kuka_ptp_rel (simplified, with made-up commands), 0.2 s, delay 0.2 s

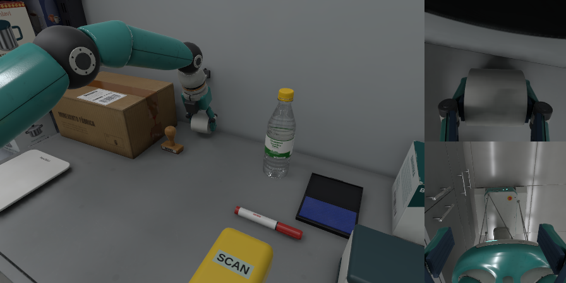R joints -37 41 62 -16 89 39, 484 40 254, 0 0 -100, 0 -100 0, 96. L joints 84 42 47 -8 52 17, 104 866 38, -5 33 -94, 99 14 0, 53. Torso joints 534. Camera 487 265 417, -43 73 -53, 87 50 -2

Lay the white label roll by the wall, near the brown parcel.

L: PTP_REL {A1 -0.03, A2 0.88, A3 -1.34, A4 -0.07, A5 0.65, A6 0.21}
L: GRIP(67.4)
